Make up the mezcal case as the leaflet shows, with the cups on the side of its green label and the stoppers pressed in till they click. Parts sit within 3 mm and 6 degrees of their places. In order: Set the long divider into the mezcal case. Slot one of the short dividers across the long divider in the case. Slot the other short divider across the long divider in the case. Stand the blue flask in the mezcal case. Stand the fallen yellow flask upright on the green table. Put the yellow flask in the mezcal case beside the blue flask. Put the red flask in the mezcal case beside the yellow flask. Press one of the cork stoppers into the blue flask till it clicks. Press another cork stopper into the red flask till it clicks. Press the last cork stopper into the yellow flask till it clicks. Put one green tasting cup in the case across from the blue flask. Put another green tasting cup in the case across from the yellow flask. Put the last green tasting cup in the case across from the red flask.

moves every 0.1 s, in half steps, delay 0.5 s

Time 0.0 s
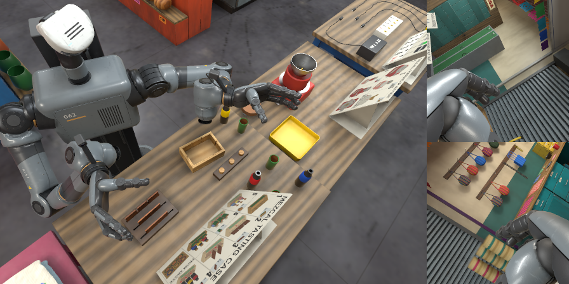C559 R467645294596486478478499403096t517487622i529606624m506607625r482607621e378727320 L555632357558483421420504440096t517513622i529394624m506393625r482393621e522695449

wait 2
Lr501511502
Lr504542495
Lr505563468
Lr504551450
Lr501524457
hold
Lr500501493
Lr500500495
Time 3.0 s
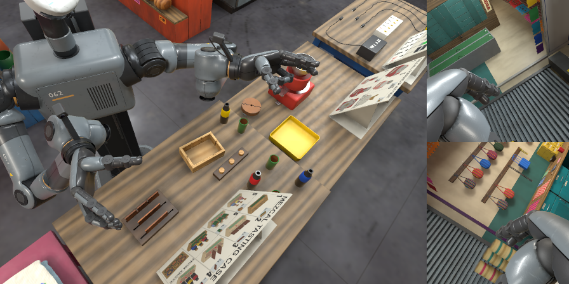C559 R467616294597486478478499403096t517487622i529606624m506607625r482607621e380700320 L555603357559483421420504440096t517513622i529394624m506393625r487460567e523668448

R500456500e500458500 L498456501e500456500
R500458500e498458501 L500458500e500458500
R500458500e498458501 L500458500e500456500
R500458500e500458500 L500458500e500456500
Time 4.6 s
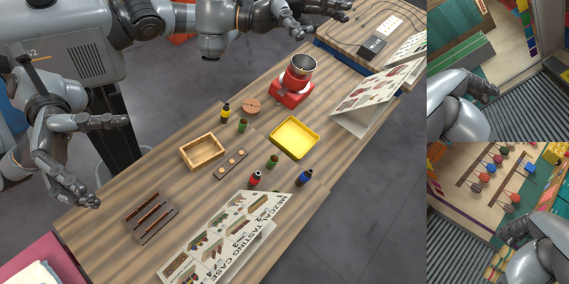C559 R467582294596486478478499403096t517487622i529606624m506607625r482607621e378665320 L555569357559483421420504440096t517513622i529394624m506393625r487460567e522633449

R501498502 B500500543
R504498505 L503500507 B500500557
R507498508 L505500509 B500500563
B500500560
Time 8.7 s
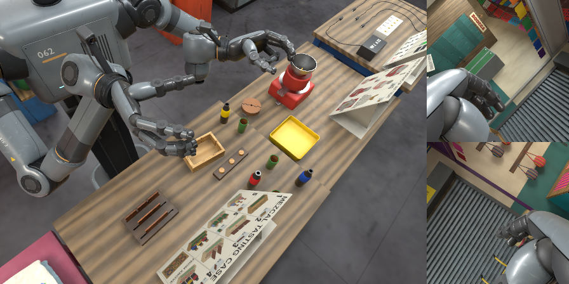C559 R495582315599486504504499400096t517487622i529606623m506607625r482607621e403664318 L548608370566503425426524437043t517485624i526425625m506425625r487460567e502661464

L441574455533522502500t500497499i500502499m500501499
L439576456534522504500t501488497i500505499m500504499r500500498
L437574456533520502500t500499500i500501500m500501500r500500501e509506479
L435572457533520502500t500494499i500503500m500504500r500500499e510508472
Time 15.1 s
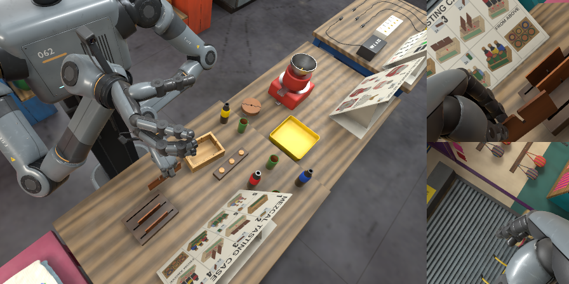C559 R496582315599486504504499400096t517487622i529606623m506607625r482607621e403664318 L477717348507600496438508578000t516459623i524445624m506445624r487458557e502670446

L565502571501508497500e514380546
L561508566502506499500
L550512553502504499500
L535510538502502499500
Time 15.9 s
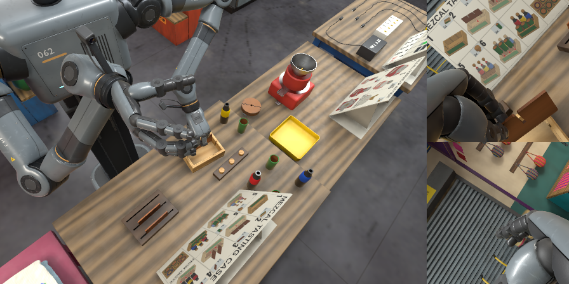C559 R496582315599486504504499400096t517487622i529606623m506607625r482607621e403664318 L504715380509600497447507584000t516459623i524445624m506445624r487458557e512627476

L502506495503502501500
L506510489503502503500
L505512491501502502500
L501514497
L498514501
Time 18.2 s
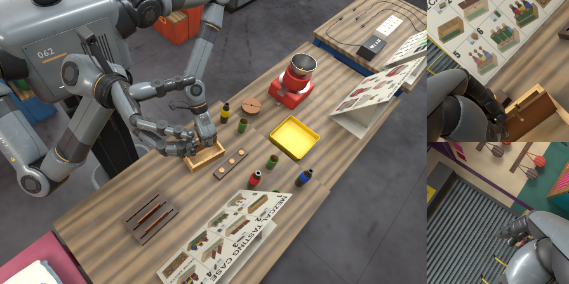C559 R496582315599486504504499400096t517487622i529606623m506607625r482607621e403664318 L509722382503600496448505585000t516459623i524445624m506445624r486457556e512625477

hold
L500504500
L500510500
L500516500
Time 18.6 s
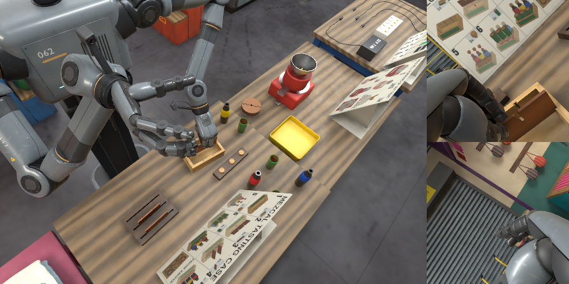C559 R496582315599486504504499400096t517487622i529606623m506607625r482607621e403664318 L509723382501600495448505585000t516459623i524445624m506445624r486457556e511625477

L500520500i498520490
L500520500
L500520500
L500516500
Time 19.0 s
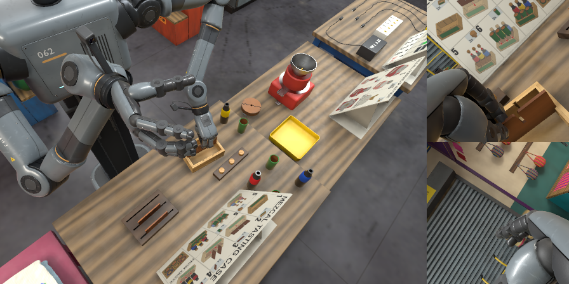C559 R495582315599486504504499400096t517487622i529606623m506607625r482607621e403664318 L509724382501600495448505585000t516459623i524445624m506445624r486457556e511626477

L500512500
hold
hold
L500500500
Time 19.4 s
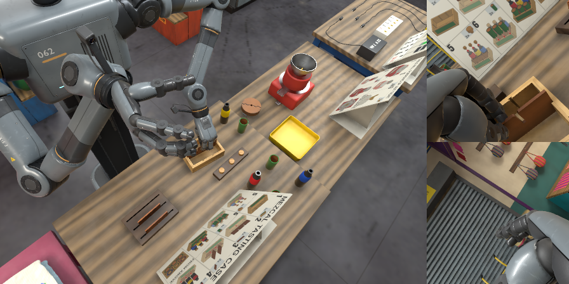C559 R496582315599486504504499400096t517487622i529606623m506607625r482607621e403664318 L509728382501600495448505585000t516459623i524445624m506445624r486457556e510630477

hold
Lt505474487i499515493m500513493
Lt502491497i500505498m500505498
L500502500t500501500i500499500m500499500
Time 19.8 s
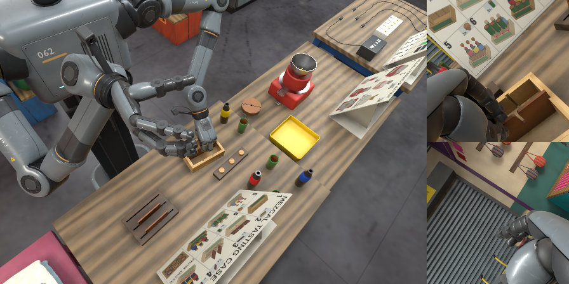C559 R496582315599486504504499400096t517487622i529606623m506607625r482607621e403664318 L509731382501600495448505585000t516459623i524445624m506445624r486457556e510632477

Lt500501500i500499500
Lt500501500i500498500m500498500
Lt500501500i500498500m500498500
Lt500506500i501494500m500494500r500501502
Lt500511500i501492500m500491500r500501505
Lt500508500i501494500m500494500r500501505
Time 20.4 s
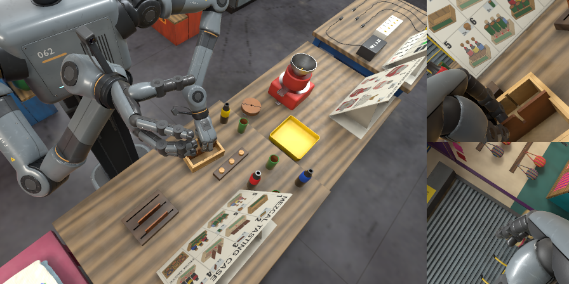C559 R495582315599486504504499400096t517487622i529606623m506607625r482607621e403664318 L509731382501600495448505585001t516461623i524443625m506444624r486457556e510632477

Li500498500r500501505
Lr500501505
L500496500r500501505
L498478501e508476499
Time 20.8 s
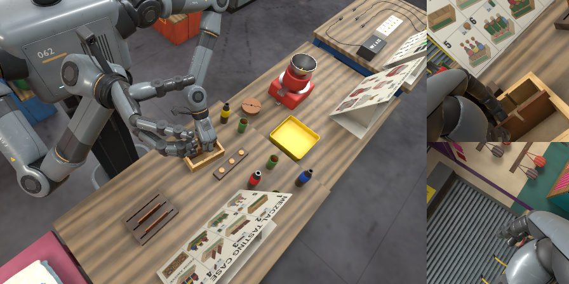C559 R496582315599486504504499400096t517487622i529606623m506607625r482607621e403664318 L509731382501600495448504585009t516465623i525439625m506440624r486458557e510632477

L498460501e512460497
L495460493500498500500
L486472482
L469476461500496500500
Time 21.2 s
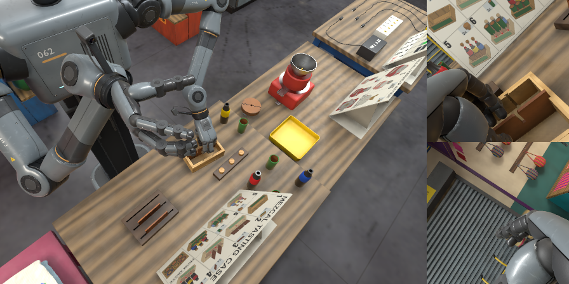C559 R495582315599486504504499400096t517487622i529606623m506607625r482607621e403664318 L509731382501600495448505585019t516471623i525435625m506435624r487459564e510632477

L454476441497494499500
L444478426499494498500
L438480417499494498500
L437484413500492500500e494600427
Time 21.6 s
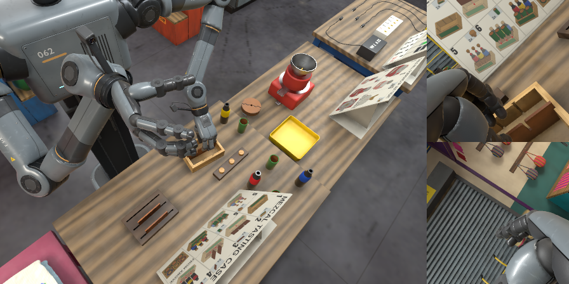C559 R495582315599486504504499400096t517487622i529606623m506607625r482607621e403664318 L508724381501600495447505585019t516471623i525435624m506435624r487459566e511627477

L438490411500492500500e491598413
L440492410499494498500e481592404
L440496410499494498500e472582399
L438498411500492500500e465572393
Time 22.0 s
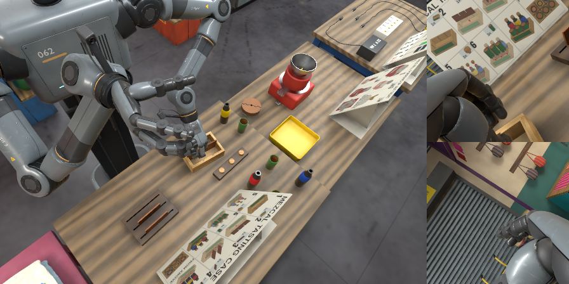C559 R496582315599486504504499400096t517487622i529606623m506607625r482607621e403664318 L498719368502600495444506583019t516471623i525435624m506435624r487459566e512638472

L438502411500492500500e459560394
L438504411499492498500e455548393
L439504408499492498500e451536395
L441506412500494500500e449526400
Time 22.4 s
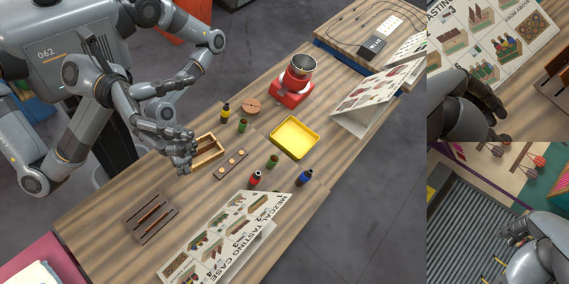C559 R496582315599486504504499400096t517487622i529606623m506607625r482607621e403664318 L485717348503600494440506580019t516471623i525435624m506435624r487459566e509659454

L443504417498494501500e448516409
L451502433497494499500
L464498454
L480498478
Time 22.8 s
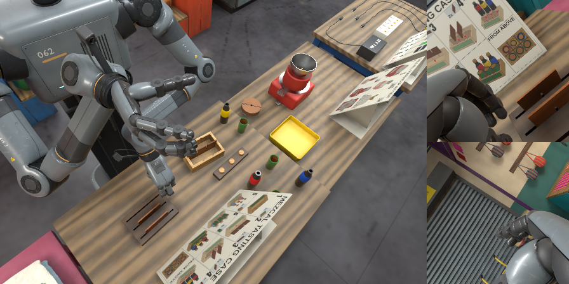C559 R495582315599486504504499400096t517487622i529606623m506607625r482607621e403664318 L472718328504600495435507576019t516471623i525435624m506435624r487459566e501673431

hold
hold
hold
L503524497
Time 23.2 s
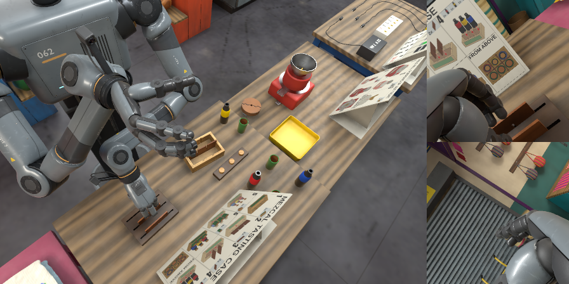C559 R495582315599486504504499400096t517487622i529606623m506607625r482607621e403664318 L460719312505600495432507573019t516471623i525435624m506435624r487459566e490677411

L504544494503500501500
L502550495
L501546497
L500538500e500500500
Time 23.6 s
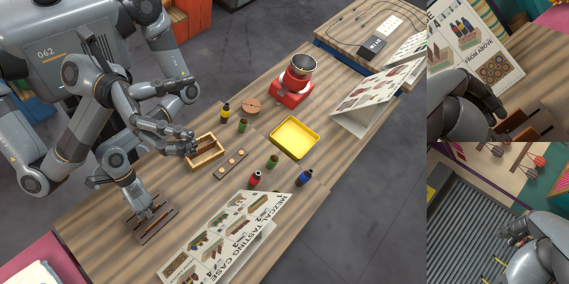C559 R496582315599486504504499400096t517487622i529606623m506607625r482607621e403664318 L459719310505600494432508573019t516471623i525435624m506435624r487459566e487677408

L498526501
L500514500
hold
hold
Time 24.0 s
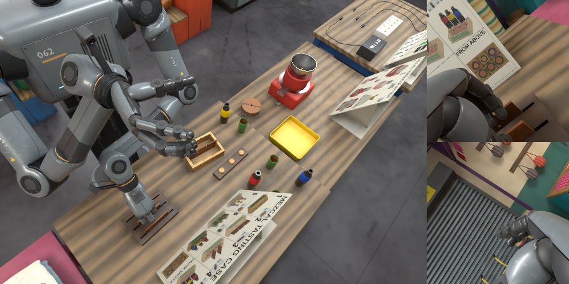C559 R495582315599486504504499400096t517487622i529606623m506607625r482607621e403664318 L460727309505600496432506573019t516471623i525435624m506435624r487459566e486678408

hold
R482524492e465510488 Lt501495500i500504500m500504500
R465548484e432530491
R449566475e410544506 Li500505500m500504500
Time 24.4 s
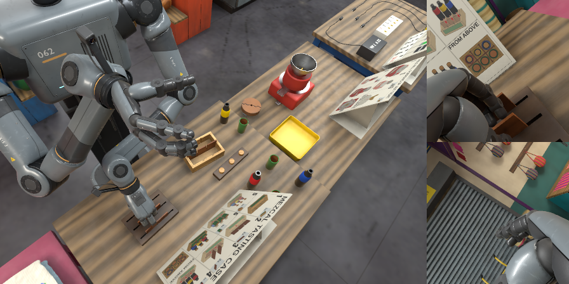C559 R496582315599486504504499400096t517487622i529606623m506607625r482607621e403664318 L460732309505600495432507573019t516471623i525435624m506435624r487459566e486678408

R441576472e394550519 L497500499t500496500i500505500m500504500
R439582473e383546530 Lt500496500i500505500m500504500
R442584474e378540539 Li500505500m500504500
R442582474e379530547 Lt500496500i500505500m500505500
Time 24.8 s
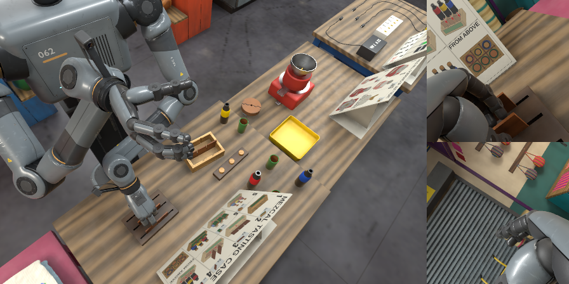C559 R493585314599486504504499400096t517487622i529606623m506607625r482607621e400665317 L460732310505600495432507573015t517469623i525437625m506437624r487459566e486678408

R441582472e383520556 Lt500496500i500505500m500505500
R440582470e387512567 Lt500501500i500501500m500505500
R440584470e397506576 Lt501487495i499508497m500505497r500500499
R441582472e412502585 Lt503473487i499514493m500510493r500500497
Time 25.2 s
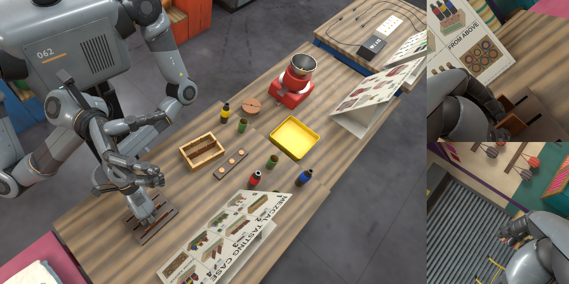C559 R481602308599486504504499400096t517487622i529606623m506607625r482607621e378675320 L460732309505600495432507573005t517464623i524443625m506442624r487459566e486678408

R444584473 L500496500t505462479i498519490m500514490
R443584471 L501478502t506465481m500515491r500500497
R441582472 L501458502t506466482r500500497
R441582472 L504448505500490500500
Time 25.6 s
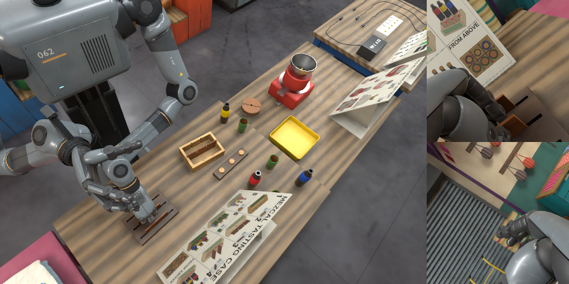C559 R468620302599486504504499400096t517487622i529606623m506607625r482607621e352680332 L460732309505600495432507573001t517464624i524446625m506447625r487459566e486678408

R443582471 L508446510502480499500r500500497
R443582471 L517450521502474499500
R441582472 L527458534502472499500r500499497e499502509
R441582472 L537468550504468500500e504504520
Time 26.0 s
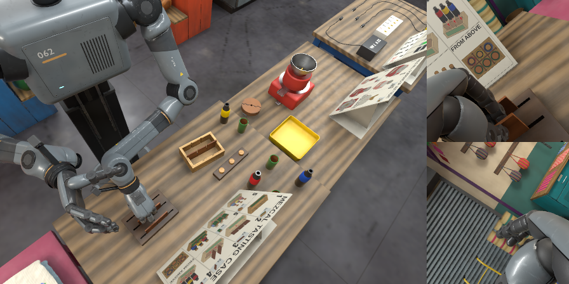C559 R455638296599486504504499400096t517487622i529606623m506607625r482607621e336680352 L460729310505600495432507573000t516460623i524446625m506447624r487459563e486678408

R443584471 L546476559504464500500e501508528
R443582471 L549486562504462498500r500499498e499512535
R441582472 L552492563504462498500e498510538
R443578471 L550496564506462500500e496508538
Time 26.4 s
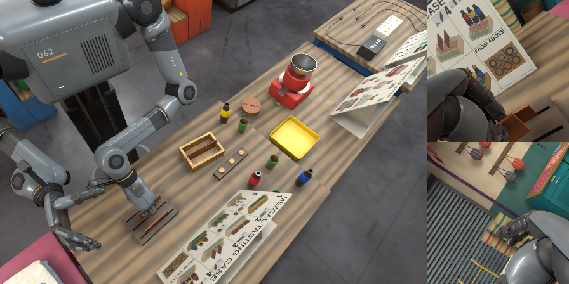C559 R443656289599486504504499400096t517487622i529606623m506607625r482607621e334679372 L462718313505600496422506562000t516460623i524446625m506447624r487459560e485678408

R446574472 L550496566506462500500e496508538
R457560479 L550498566504462498500e491510541
R468542485 L552498563504462498500e450526548
R484522493 L552498565504462498500e410534549
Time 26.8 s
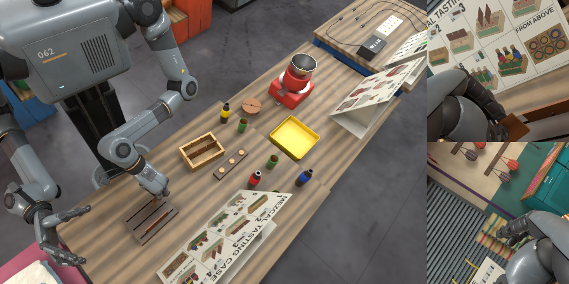C559 R430674283599486504504499400096t517487622i529606623m506607625r482607621e336679380 L471713326506600500408505539000t516460623i524446625m506447624r487458557e486680415

L551498568506460498500e401528542
R500500500 L551498568506460498500e413518531
L553500567504462498500e425510524
R502500499 L553502567504462498500e436506517
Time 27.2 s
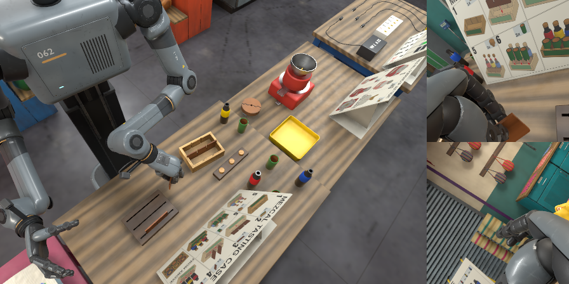C559 R420688278599486504504499400096t517487622i529606623m506607625r482607621e338680379 L482712340505600504401505513000t516460623i524446625m506447624r486458556e484682424

L551504568506462498500e445502509
L549506567506464498500e455500505
L545508564504466498500e465500504
L536510550504472498500e479500502
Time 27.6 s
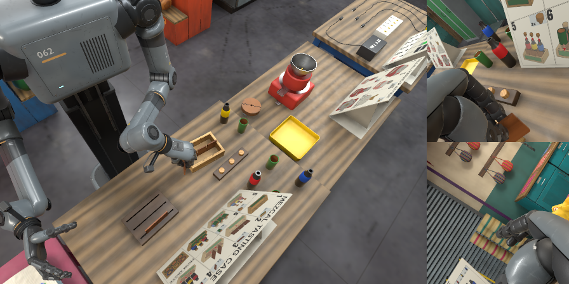C559 R418690277599486504504499400096t517487622i529606623m506607625r482607621e338680378 L492711354503600508401504485000t516460623i524446625m506447624r486458556e466687432

L526508537504480498500e489500500
L515506520502488499500
hold
hold
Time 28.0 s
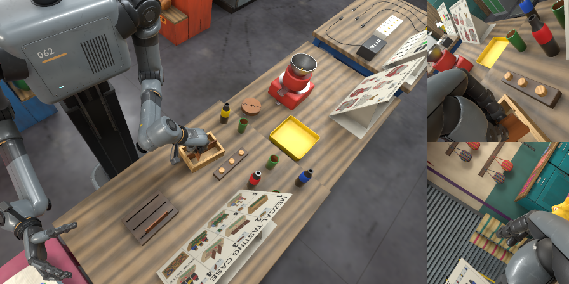C559 R418690277599486504504499400096t517487622i529606623m506607625r482607621e338680378 L503712368501599511409505459000t516460623i524446625m506447624r486458556e454688435

hold
hold
L497510493501502497500
L492518486502502495500
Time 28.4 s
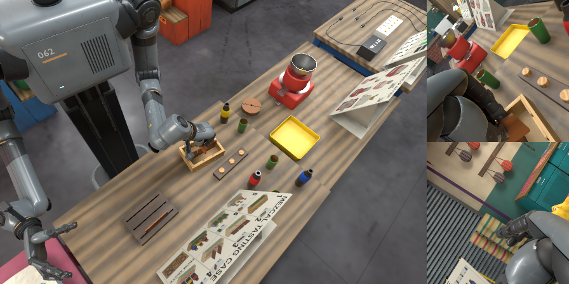C559 R419690277599486504504499400096t517487622i529606623m506607625r482607621e338680378 L508714375499599512415506447000t516460623i524446625m506447624r486458556e451688435

L490520485502502495500
L490520487500500496500
L493524494
L497524499
